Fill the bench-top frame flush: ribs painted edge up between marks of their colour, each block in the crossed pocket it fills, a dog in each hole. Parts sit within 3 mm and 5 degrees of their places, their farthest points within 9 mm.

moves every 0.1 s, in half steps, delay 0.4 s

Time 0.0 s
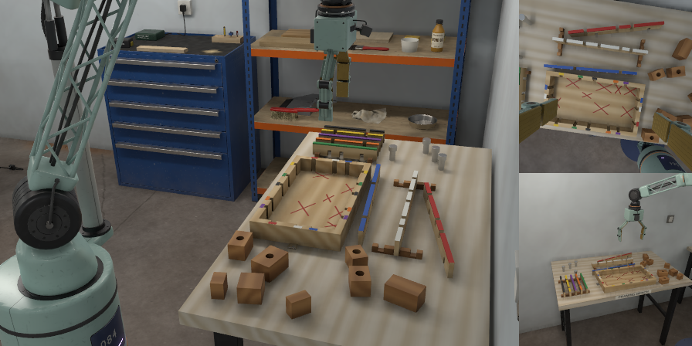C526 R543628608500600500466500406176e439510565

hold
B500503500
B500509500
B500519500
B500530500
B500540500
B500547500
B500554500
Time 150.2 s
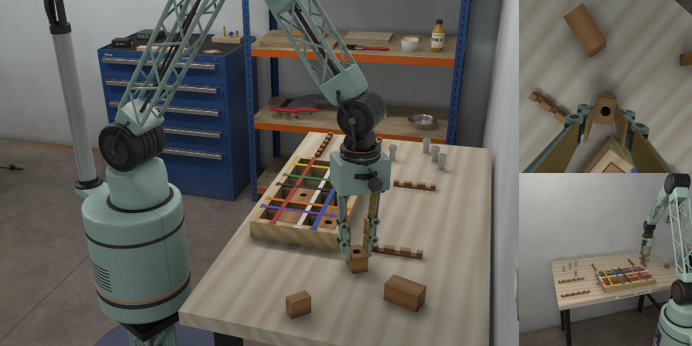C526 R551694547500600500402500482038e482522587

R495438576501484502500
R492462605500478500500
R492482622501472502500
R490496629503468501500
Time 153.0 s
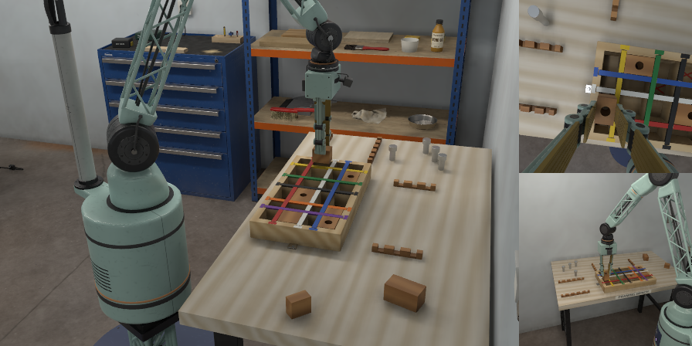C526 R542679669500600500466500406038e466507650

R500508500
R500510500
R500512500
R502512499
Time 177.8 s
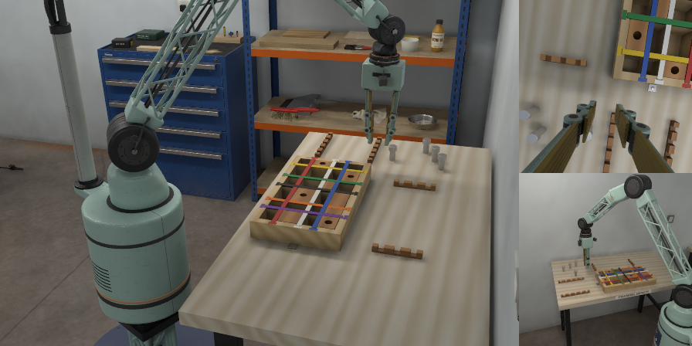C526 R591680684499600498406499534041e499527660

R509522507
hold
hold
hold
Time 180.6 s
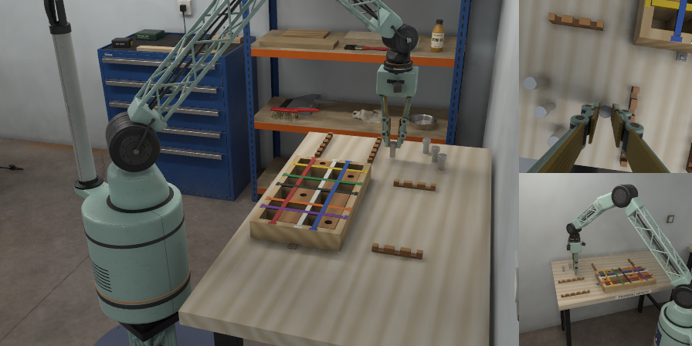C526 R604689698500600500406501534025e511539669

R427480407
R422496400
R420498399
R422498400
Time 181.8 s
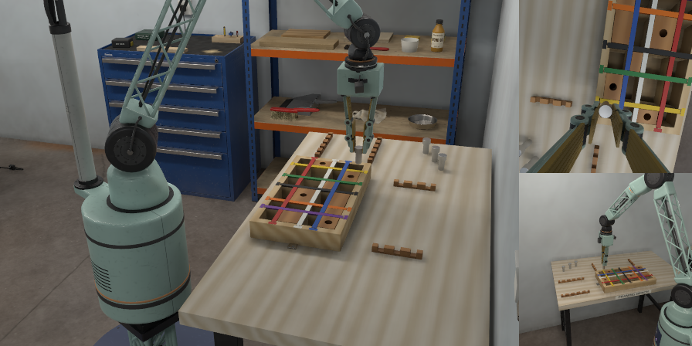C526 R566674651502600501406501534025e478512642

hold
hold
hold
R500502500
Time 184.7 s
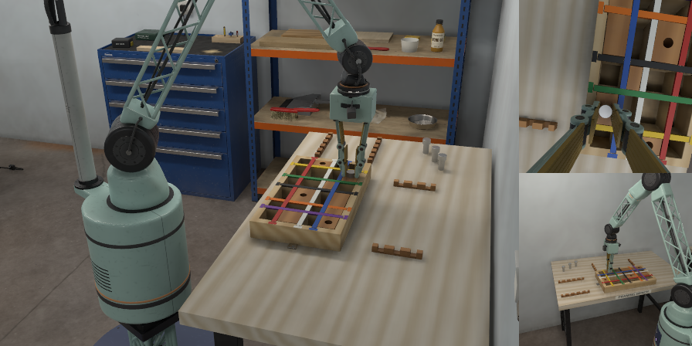C526 R561689644500600500406500534025e484515639

hold
hold
R500500500500500500513
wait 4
R500488500
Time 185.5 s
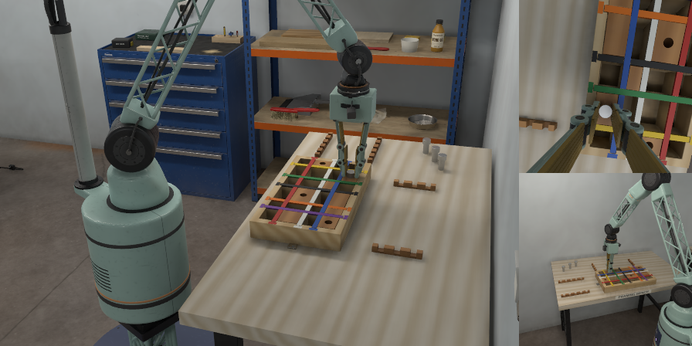C526 R561689644500600500406500534026e484515639

R502472499
R512454504
R528448513500498500500
R558458526500494500500
R587476537501492502500
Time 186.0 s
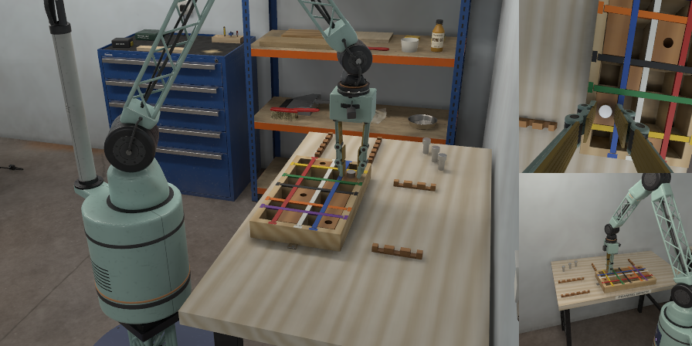C526 R561689644500600501406500534038e483515639

R609492544499490503500
R615500549500488500500
R615502550499488498500
R617504550501488497500
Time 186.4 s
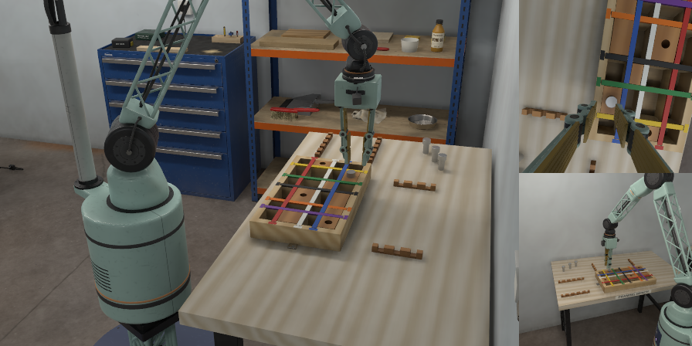C526 R567679647501600501405501533038e481513640

R616504552501486497500
R615502550501486496500
R617502550502486495500
R617504550502488495500
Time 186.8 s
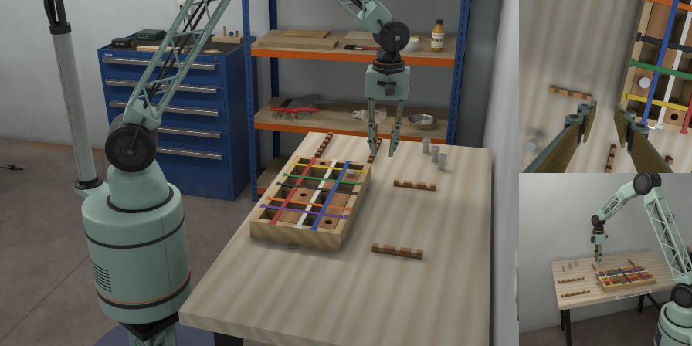C526 R589677656499600500403499525038e496523645

R612508547502488495500
R605514546501490496500
R587524537
R567538527
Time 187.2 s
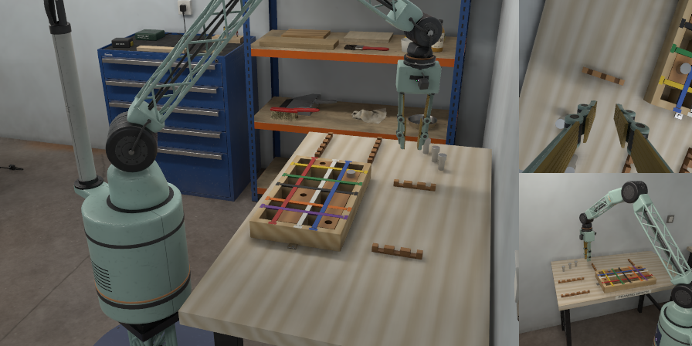C526 R613677666498600499401498516038e512536651

R538540516502498495500
R518532509
R506518504
R503508501501500496500
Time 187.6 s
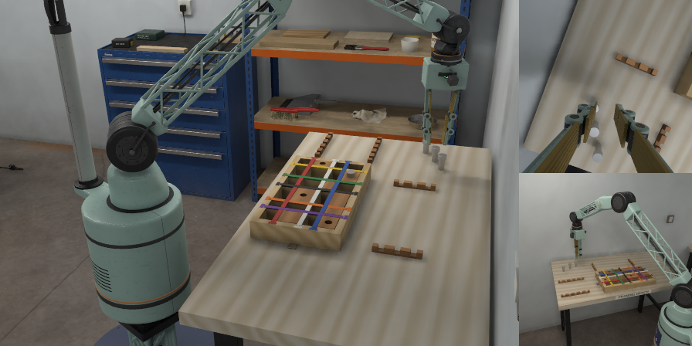C526 R634679675497600499400498509038e527553656

R500502500
hold
hold
R500508500
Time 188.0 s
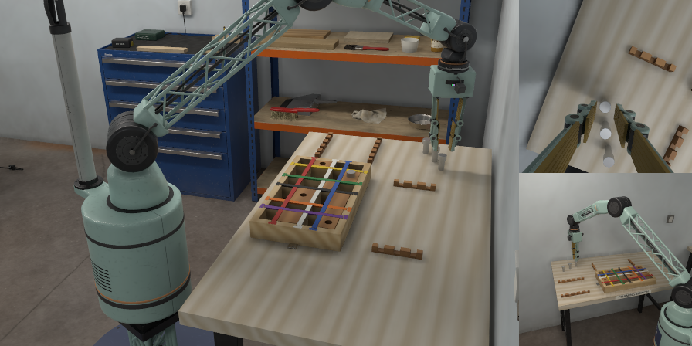C526 R639686677499600500400499509038e532559657

R500516500
R500526500
R498530501
R500526500
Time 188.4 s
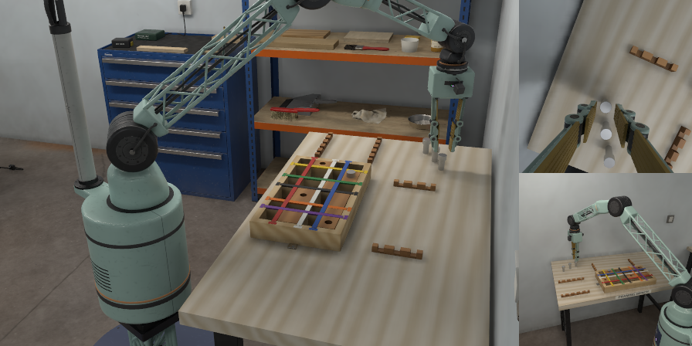C526 R639686677500600500400500509038e531558657

R500518500
R500508500
hold
hold
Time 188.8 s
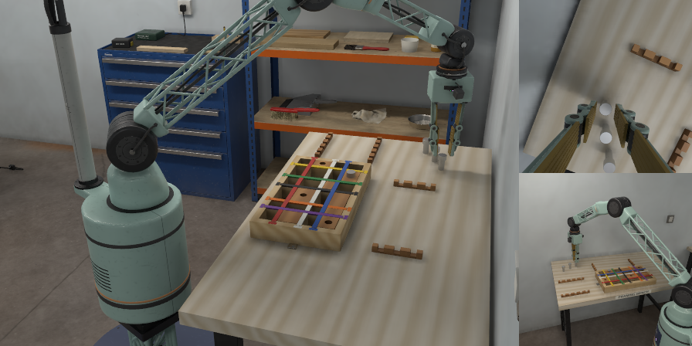C526 R639690677500600500400500509038e532559658

R500502500500500500462
hold
hold
hold
hold
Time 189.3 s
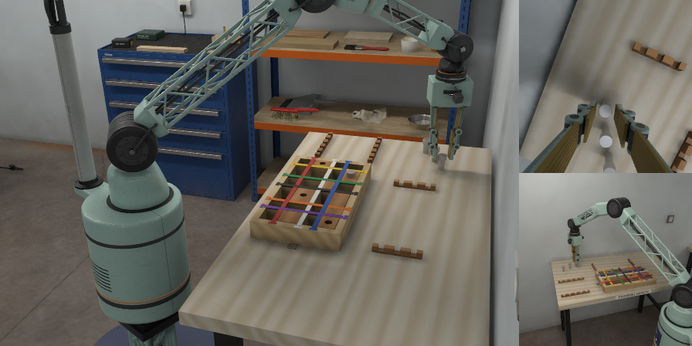C526 R639693677500600500400500509038e533560658

R500498500
R500482500
R500460500
R498430501
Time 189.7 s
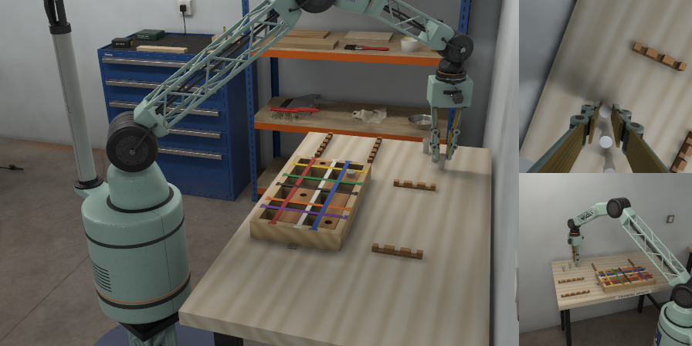C526 R639693677500600500400500509025e533560658

R494414500
R467408497
R437422495
R402446492
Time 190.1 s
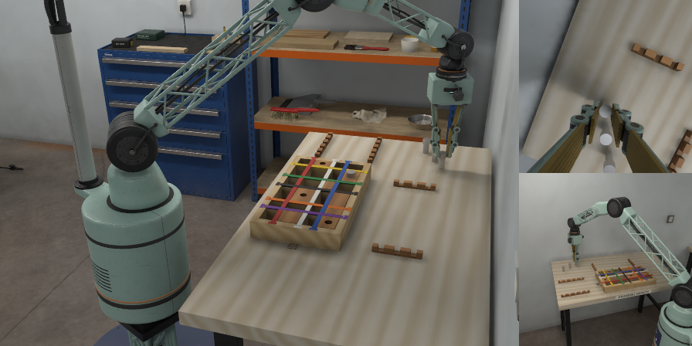C526 R639690677500600500400500509025e532559658

R380472489
R366490488
R366496488
R366498488
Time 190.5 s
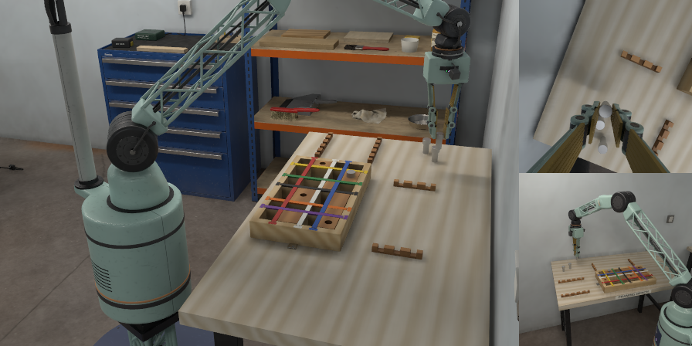C526 R633673676501600500400501509025e523547656

R364500488
R364500488
R366500488
R366500488
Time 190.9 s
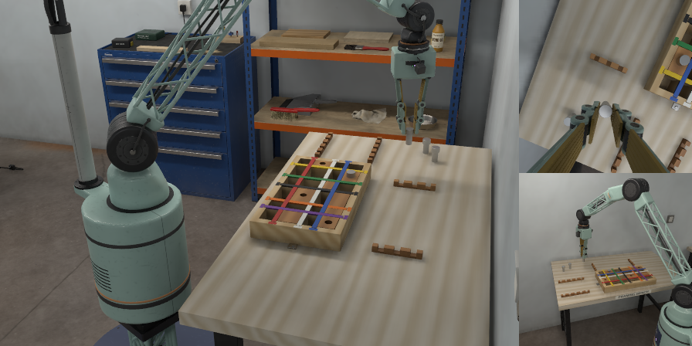C526 R607669674503600500400503509025e502529654

R366500488
R371504488
R378512490
R402526492
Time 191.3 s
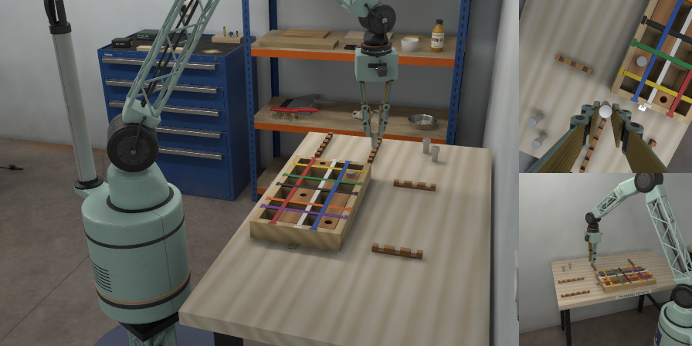C526 R579669672503600500400503509025e483516652

R428538494
R463540496
R485530499
R498516501
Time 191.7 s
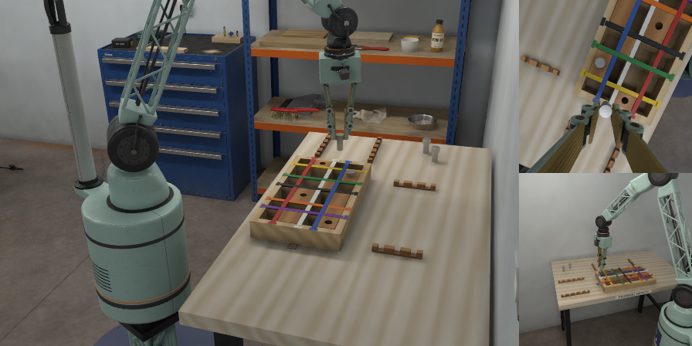C526 R553670670503600500400503509025e465507649

hold
hold
hold
hold
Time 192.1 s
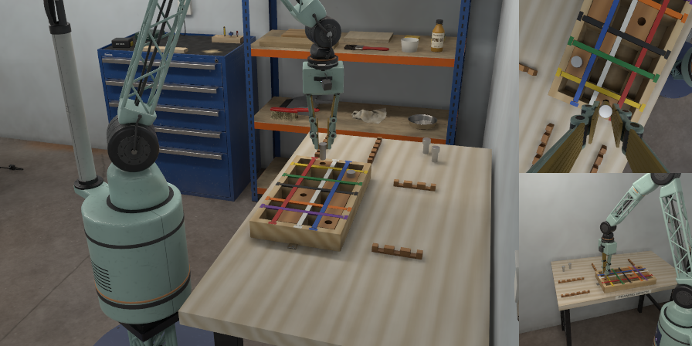C526 R543677669501600500400501509025e464506650

R500504500
R500506500
R500510500
R500510500
R503512501
R500510500
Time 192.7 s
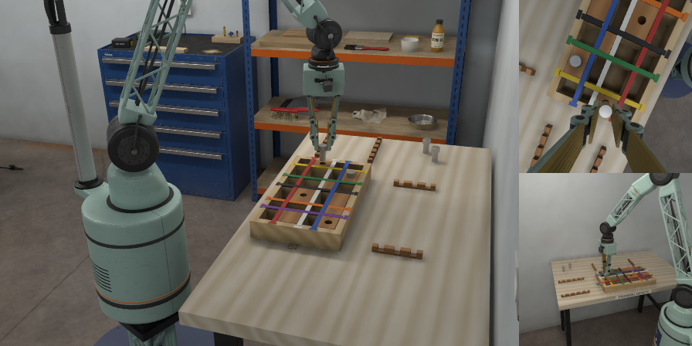C526 R543678669500600500400500509025e465507650

R500510500
R500510500
R500512500
R500512500
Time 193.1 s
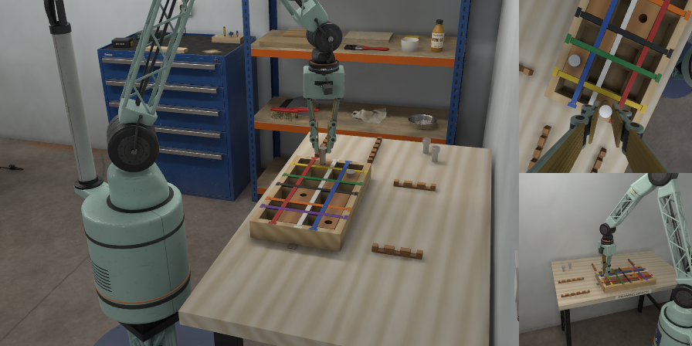C526 R543680669500600500400500509025e467507650

R500510500
R500510500
R500510500
R500512500
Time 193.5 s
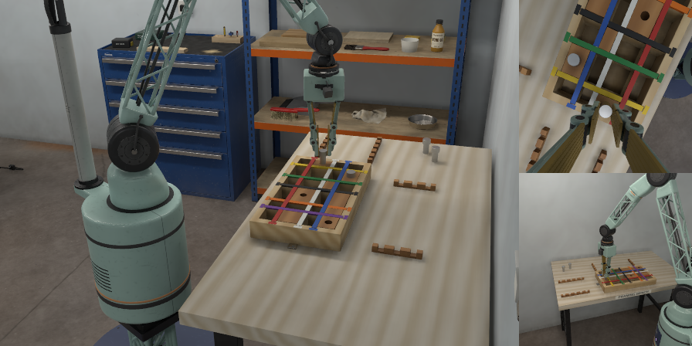C526 R543682670500600500400500509025e468508651

R500512500
R500510500
R500510500
R500510500
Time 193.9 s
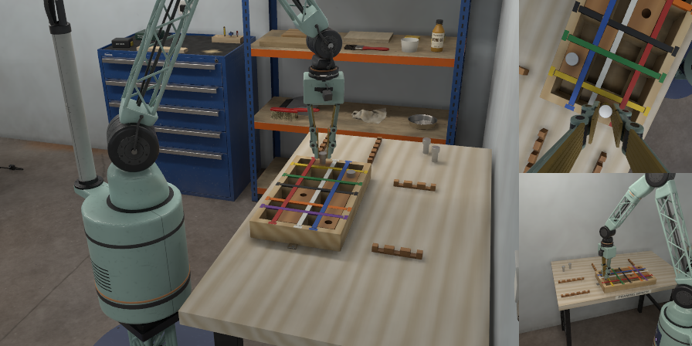C526 R543685670500600500400500509025e470509651

R500512500
R500510500
hold
hold
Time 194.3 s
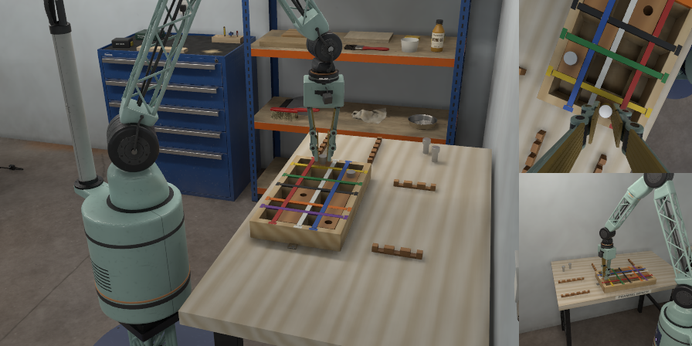C526 R543687669500600500400500509025e472510652

hold
R500500500500500500513
hold
hold
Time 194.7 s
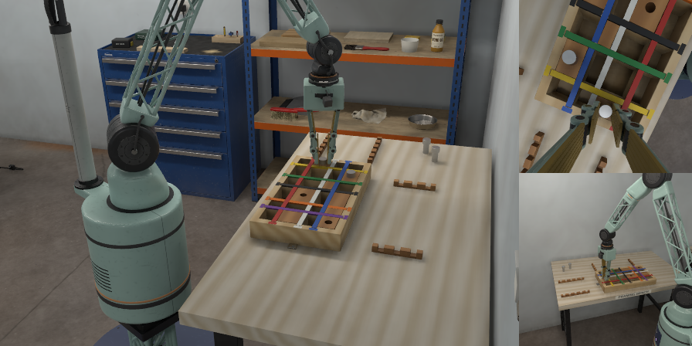C526 R543689670500600500400500509025e473511652

hold
hold
hold
R500492500
R500476500
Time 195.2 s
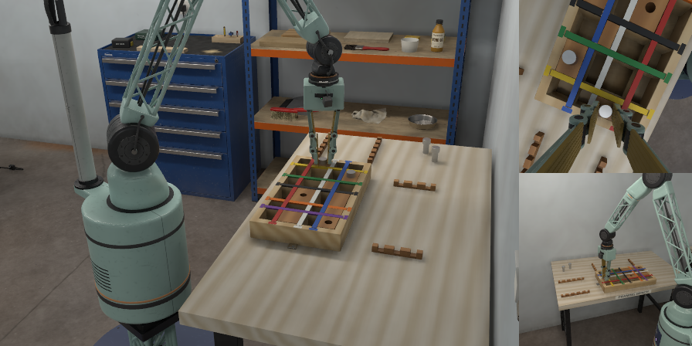C526 R543689670500600500400500509034e473511652

R510458503
R528446507
R556454514
R586472521
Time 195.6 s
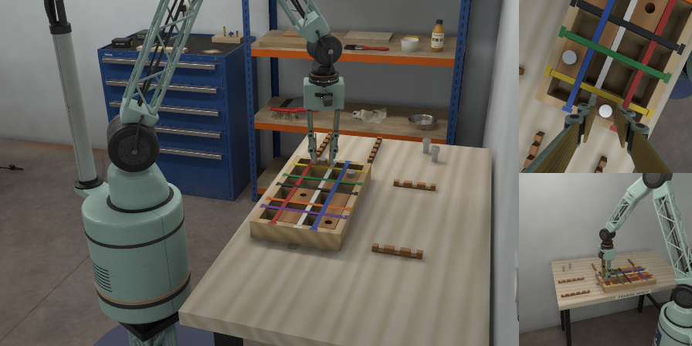C526 R543688670500600500400500509038e473510652

R609492527
R621500529
R623502531
R625502530
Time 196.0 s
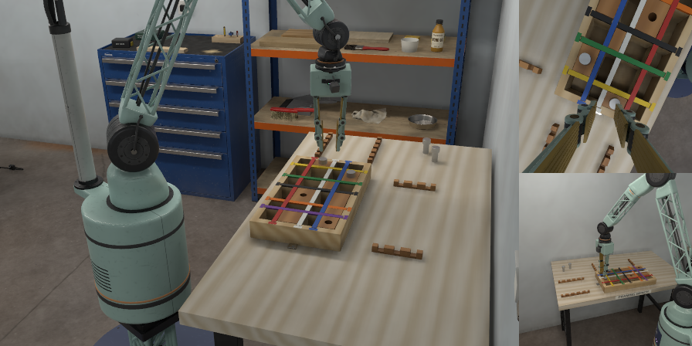C526 R550678671500600500400500509038e469509651

R626502532
R626504532
R624504533
R623504531
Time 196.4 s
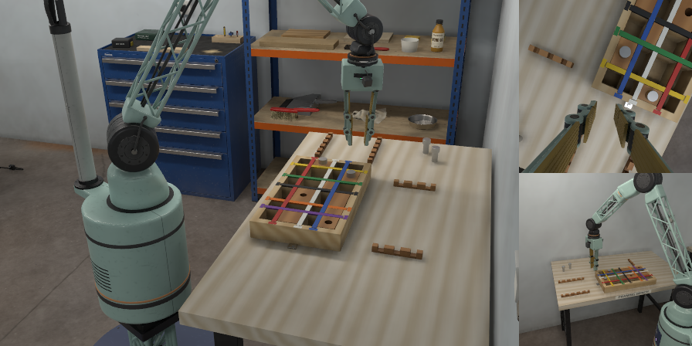C526 R574677677498600499400498509038e485517655

R623502531
R625504530
R621508531
R616512529
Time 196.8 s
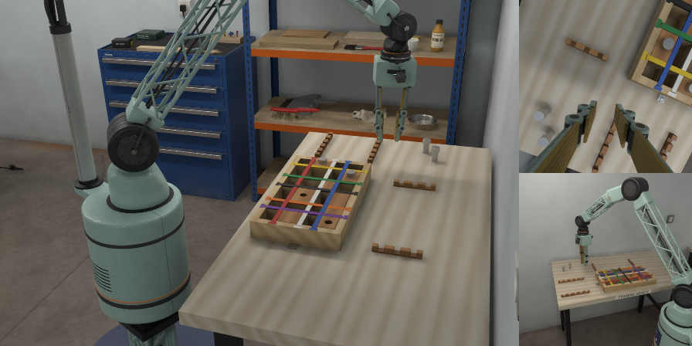C526 R599677683498600499400498509038e502529659

R600522524
R576534518
R547540513
R522536507
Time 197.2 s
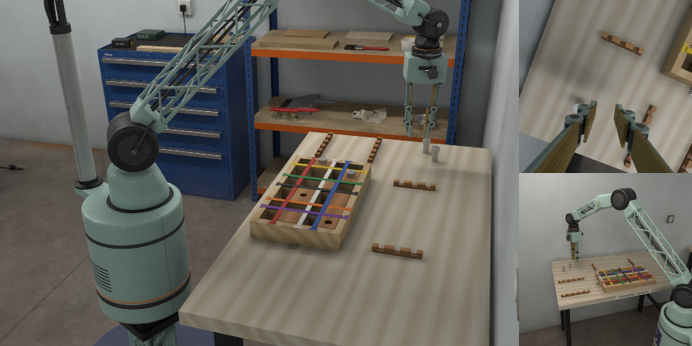C526 R624678689497600499400498509038e519545663

R508522504
hold
hold
R500500500
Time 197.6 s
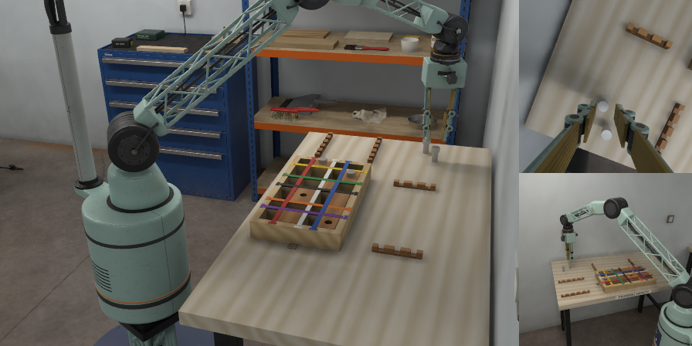C526 R638684692498600499400498509038e531559666

hold
hold
R500510500
R500520500
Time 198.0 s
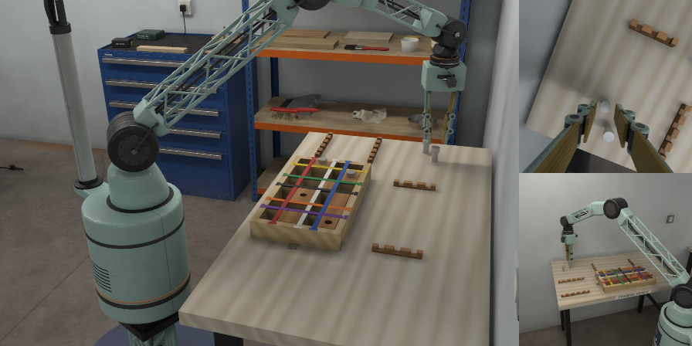C526 R638686693500600500400500509038e531560666

R500530500
R500528500
R500522500
R500514500
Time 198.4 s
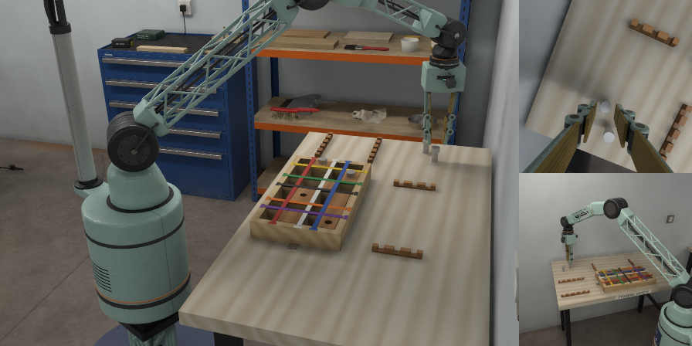C526 R638687693500600500400500509038e531560666

hold
hold
hold
R500502500500500500462
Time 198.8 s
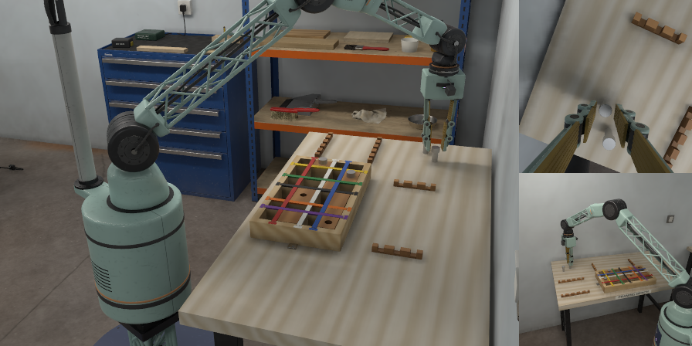C526 R638692692500600500400500509038e532562666

hold
hold
hold
hold
R500498500
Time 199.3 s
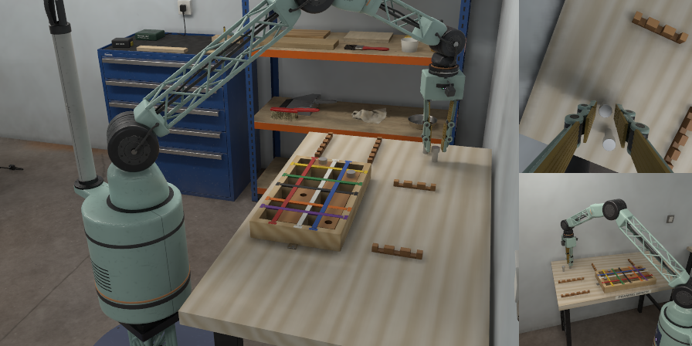C526 R638693692500600500400500509038e533562666

R500482500
R500462500
R499432498
R494414496
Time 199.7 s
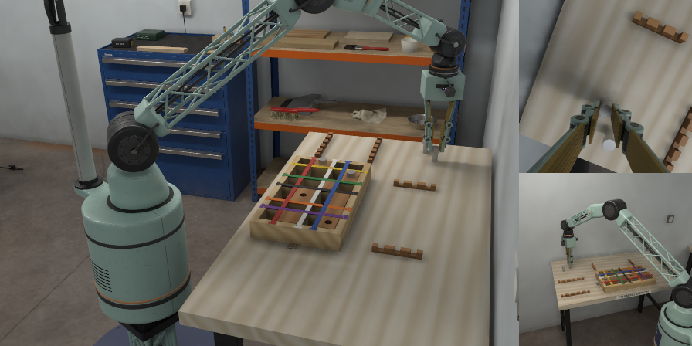C526 R638693692500600500400500509025e533562666

R472410482
R448422466
R419448446
R400472433
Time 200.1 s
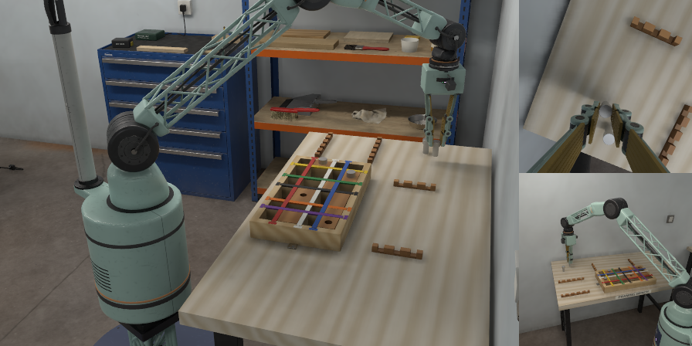C526 R638686692500600500400500509025e530559666

R389490427
R389494427
R389498427
R389500427
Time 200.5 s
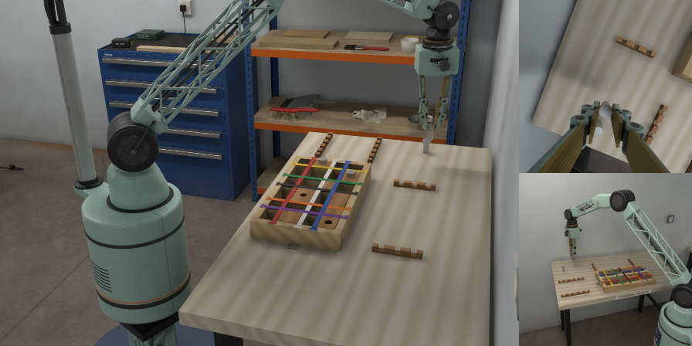C526 R628670686501600500400501509025e519545661

R389500425
R389500425
R389500425
R389500427
